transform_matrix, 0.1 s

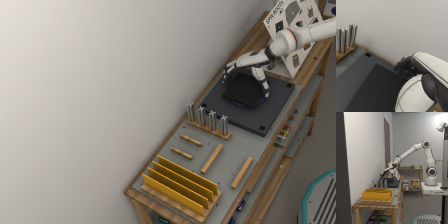R 633 69 79, 2 16 -99, 100 1 3, 136, tips 21 -22 170, 30 158 171, 5 159 172, -18 160 168, -39 153 142. Base. Camera 158 1031 1159, 47 -48 -74, -81 -57 -15
matrix: -0.012 1.000 0.024 0.633 0.987 0.008 0.159 0.069 0.159 0.025 -0.987 0.079; gripper: 0.136; thumb: 0.021 -0.022 0.170; index: 0.030 0.158 0.171; middle: 0.005 0.159 0.172; ring: -0.018 0.160 0.168; little: -0.039 0.153 0.142
base: 0.000 0.000 0.000

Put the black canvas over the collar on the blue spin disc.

matrix: -0.003 1.000 0.021 0.628 0.993 0.000 0.115 0.069 0.115 0.021 -0.993 0.080; thumb: 0.021 -0.020 0.171; index: 0.031 0.159 0.171; little: -0.040 0.156 0.139
